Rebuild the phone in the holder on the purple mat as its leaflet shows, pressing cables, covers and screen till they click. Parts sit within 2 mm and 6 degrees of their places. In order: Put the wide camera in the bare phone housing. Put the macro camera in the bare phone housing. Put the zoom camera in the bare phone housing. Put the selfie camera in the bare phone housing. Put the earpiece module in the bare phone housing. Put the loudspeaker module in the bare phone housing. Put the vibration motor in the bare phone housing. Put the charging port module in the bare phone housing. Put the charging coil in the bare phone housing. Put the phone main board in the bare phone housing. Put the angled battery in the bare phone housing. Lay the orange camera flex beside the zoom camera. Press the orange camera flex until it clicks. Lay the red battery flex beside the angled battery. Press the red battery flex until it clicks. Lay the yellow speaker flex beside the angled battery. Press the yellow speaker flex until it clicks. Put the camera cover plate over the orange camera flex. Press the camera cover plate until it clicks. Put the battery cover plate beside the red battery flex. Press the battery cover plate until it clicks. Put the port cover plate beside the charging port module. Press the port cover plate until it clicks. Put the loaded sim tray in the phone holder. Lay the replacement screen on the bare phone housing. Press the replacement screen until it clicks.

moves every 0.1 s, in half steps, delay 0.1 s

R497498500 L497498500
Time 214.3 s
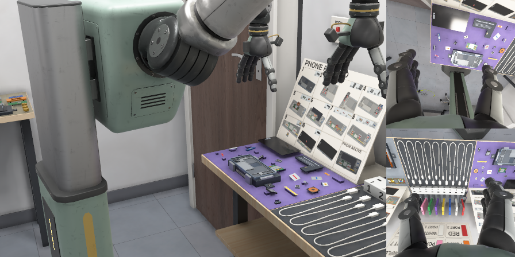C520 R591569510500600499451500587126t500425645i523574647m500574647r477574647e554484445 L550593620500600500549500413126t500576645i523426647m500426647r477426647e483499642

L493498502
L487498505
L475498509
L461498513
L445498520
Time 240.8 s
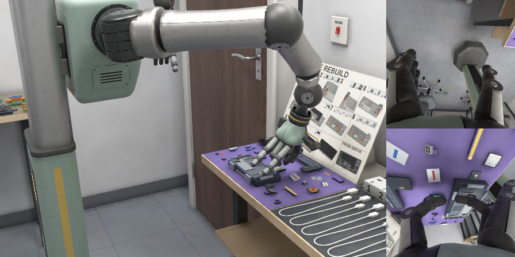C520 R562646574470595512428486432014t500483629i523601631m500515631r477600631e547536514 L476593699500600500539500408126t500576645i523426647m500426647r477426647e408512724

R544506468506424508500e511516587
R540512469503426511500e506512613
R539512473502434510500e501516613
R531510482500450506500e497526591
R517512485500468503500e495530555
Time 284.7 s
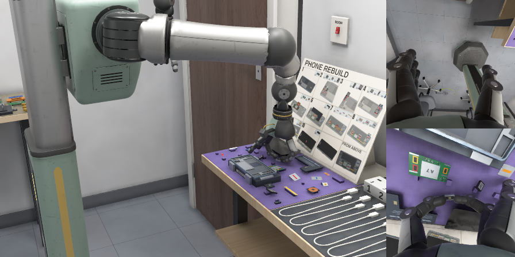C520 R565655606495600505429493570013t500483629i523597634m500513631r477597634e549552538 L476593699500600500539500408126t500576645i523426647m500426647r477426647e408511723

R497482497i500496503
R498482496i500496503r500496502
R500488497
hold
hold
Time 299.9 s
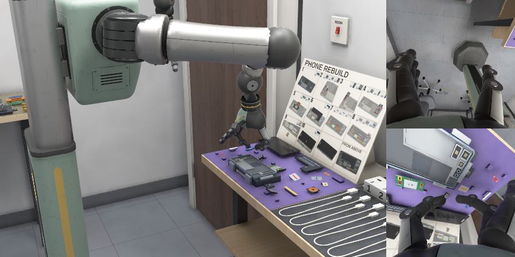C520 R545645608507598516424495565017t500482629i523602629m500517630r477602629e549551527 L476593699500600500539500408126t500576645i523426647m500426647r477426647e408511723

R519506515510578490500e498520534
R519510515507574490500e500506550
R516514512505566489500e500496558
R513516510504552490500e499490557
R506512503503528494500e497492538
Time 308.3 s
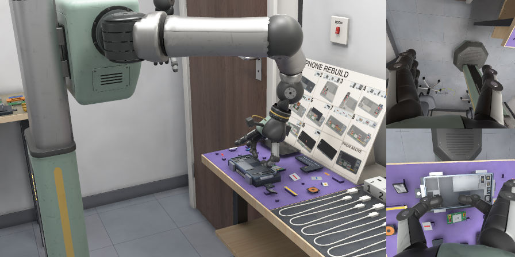C520 R545645577460592499460483590027t500477629i523600631m500522630r477602629e549543520 L476593699500600500539500408126t500576645i523426647m500426647r477426647e408512723

R513506416504498507500
R512508426504498507500
R512510437503498506500
R510512446502500504500
R506514459500500503500
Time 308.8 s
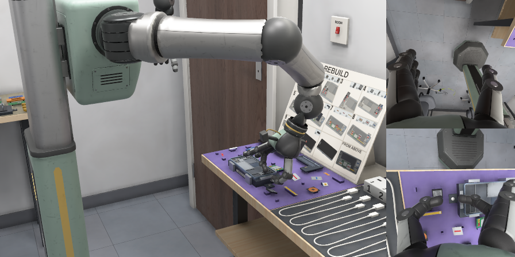C520 R549647557455589503460477589027t500477629i523600631m500522630r477602629e545542505 L476593698500600500539500408126t500576645i523426647m500426647r477426647e408512723

R503514473
R501510487
hold
hold
hold
hold
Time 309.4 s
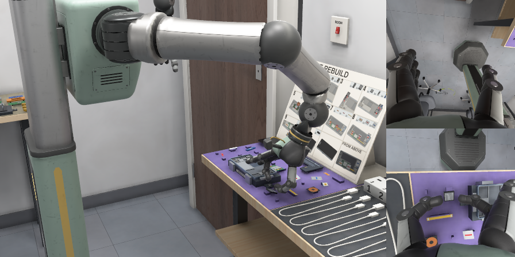C520 R550650552454589503461477589027t500477629i523600631m500522630r477602629e544544503 L476593699500600500539500408126t500576645i523426647m500426647r477426647e408512723

hold
R497498500
hold
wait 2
R500510500501500501500
R500522500
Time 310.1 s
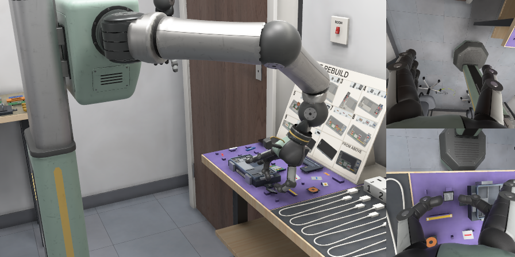C520 R550650553454589503461477589027t500477629i523600631m500522630r477602629e544544503 L476593699500600500539500408126t500576645i523426647m500426647r477426647e408512723

R499522499
R499516499
R499508499
hold
hold
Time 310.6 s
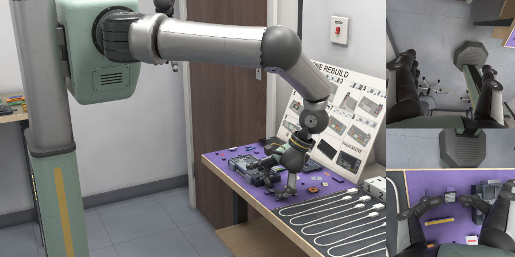C520 R550655553453588503461476589027t500477629i523600631m500522630r477602629e545546504 L476593699500600500539500408126t500576645i523426647m500426647r477426647e408512723

hold
Rt500502500i500502498m500498500
Rt500505500m500495500
Rt500505500
Rt500504500m500495500
Rt500503500i500503497
Rt500500499m500499500
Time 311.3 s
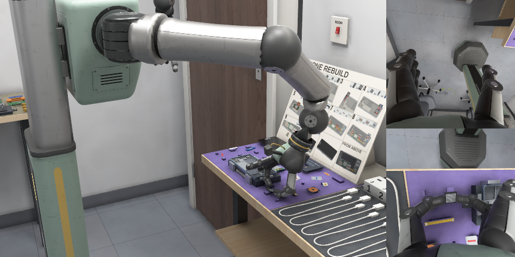C520 R550655553453588503461476589017t500481629i523599632m500516631r477602629e544546504 L476593699500600500539500408126t500576645i523426647m500426647r477426647e408512723

Rt500500499i500502498m500497499r500498502
Ri500503497m500499500r500501500
hold
Rt500502500i500502498m500498499r500497503
Rt500500501i500504496m500500501r500499500
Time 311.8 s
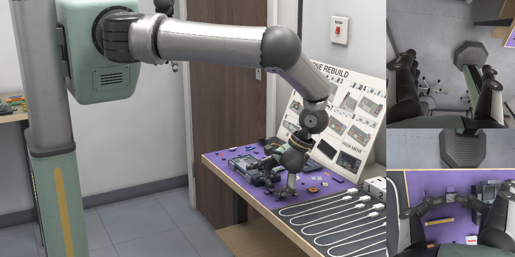C520 R550655553453588503461476589015t500482628i523598633m500514630r477602630e544546504 L476593699500600500539500408126t500576645i523426647m500426647r477426647e408512723

R497496500t500502500i500503497m500497499r500499500
R499490499i500504496m500501500r500502498
R499486499m500501500
R499484499t500501500i500504497
R499482499
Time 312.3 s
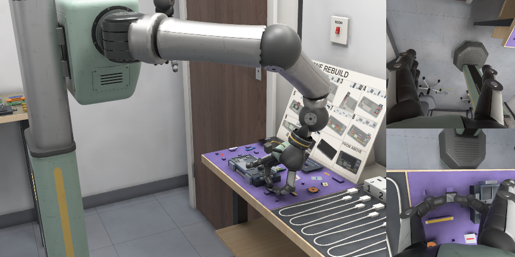C520 R550653553453588503461476589013t500483629i523597634m500514630r477599632e544546504 L476593699500600500539500408126t500576645i523426647m500426647r477426647e408512723

R497482500r500504496
R497488500i500504496
Rr500503497
Ri500504497r500502498
Ri500502498
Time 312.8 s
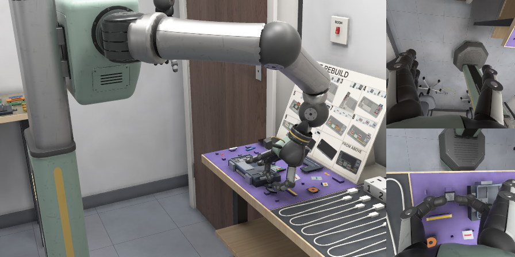C520 R550650553453588503461476589013t500484629i523599632m500514630r477599632e544544503 L476593699500600500539500408126t500576645i523426647m500426647r477426647e408512723

Rt500498500i500503497m500502500
Rt500495500m500506500
Rt500494500m500506500r500503498
hold
Rr500504496
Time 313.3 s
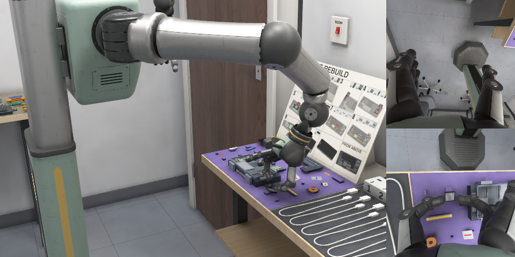C520 R550650553453588503461476589022t500479629i523603629m500519630r477599632e544544503 L476593699500600500539500408126t500576645i523426647m500426647r477426647e408512723

hold
hold
hold
R497510500501502493500
R496520502505504486500
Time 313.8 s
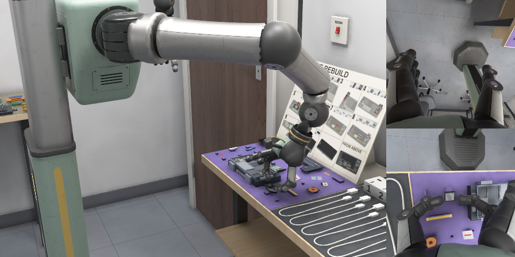C520 R550650553454589503461476589025t500478629i523603629m500520630r477602629e544544503 L476593699500600500539500408126t500576645i523426647m500426647r477426647e408512723

R496520502507506487500
R496516499504504490500
hold
hold
R499498501
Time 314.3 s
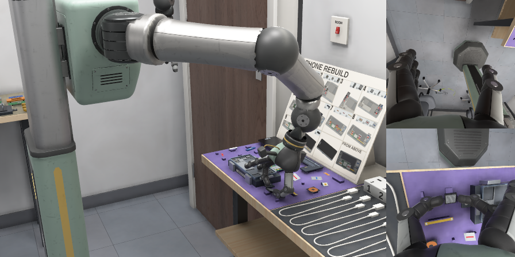C520 R550654553462592507461477589025t500478629i523603629m500520630r477602629e542546497 L476593698500600500539500408126t500576645i523426647m500426647r477426647e408512723

hold
Rt500503500m500499500
Rt500506500m500495500
hold
Rm500496500
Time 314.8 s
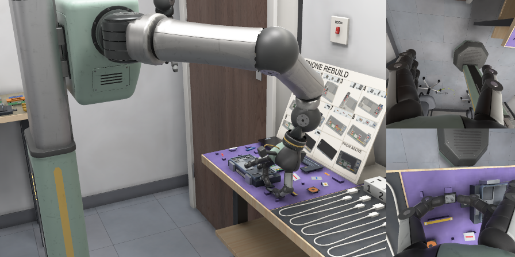C520 R550654553462592508461477589019t500481629i523603629m500518630r477602629e542546497 L476593699500600500539500408126t500576645i523426647m500426647r477426647e408512723

Rt500500499i500498502m500498499r500498502
Rt500499500i500500501m500499500r500501500
Rt500498500
Rt500501499i500498502m500497499r500497502
Rt500501500i500500499m500499500r500499500
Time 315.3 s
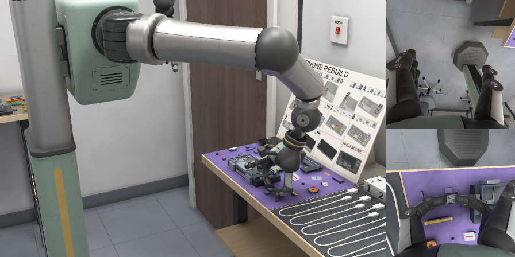C520 R550654553462592507461477589015t500482629i523602630m500515630r477602629e542546497 L476593699500600500539500408126t500576645i523426647m500426647r477426647e408512723

R499496499i500501499m500499500r500501499
R499490499t500502500i500499501m500498500r500501499e504490504
R499486499t500501501i500504496m500501501r500504496
R499484499i500503497
R499482499i500503497r500504496
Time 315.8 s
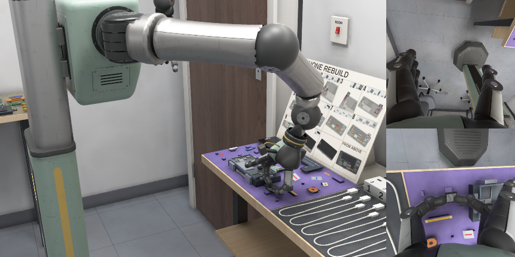C520 R550652553462592507461477589012t500484629i523600631m500513630r477598633e542544497 L476593699500600500539500408126t500576645i523426647m500426647r477426647e408512723

R499482499i500504497
R497488500i500503497r500506494
Ri500502498
hold
Rr500504496
R500498500501496499500t500499500m500502500
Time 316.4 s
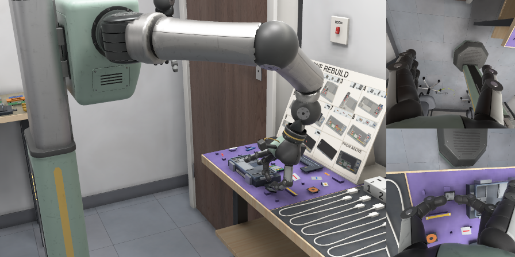C520 R550650553462592508461477589013t500484629i523602629m500514631r477599632e541543496 L476593699500600500539500408126t500576645i523426647m500426647r477426647e408512723

R499492501504472496500t500495500m500505500
R497484503507444493500t500492500m500508500
R497486506510430490500m500506500
R497492506511424491500r500504496
R496494504513426493500e511478529
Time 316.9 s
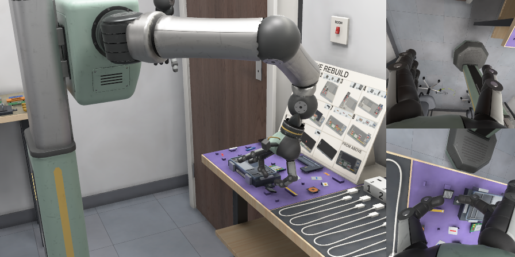C520 R550648554466594500432475569026t500478629i523603629m500521631r477598633e543540500 L476593699500600500539500408126t500576645i523426647m500426647r477426647e408512723

R496496504513426495500
R497498503516424498500
R497502503516424501500r500504496
R499502504514426502500
R499504504513426504500
